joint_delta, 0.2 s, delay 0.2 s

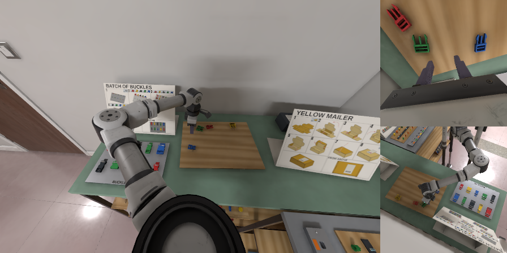R joints -44 96 99 97 85 81 48, 768 -27 62, -1 1 -100, -99 16 1, 50. Torso joints 635. Base. Camera 250 -2 626, 69 -1 -73, -2 -100 0

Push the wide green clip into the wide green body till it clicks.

R596478506382506501628500 B500500500
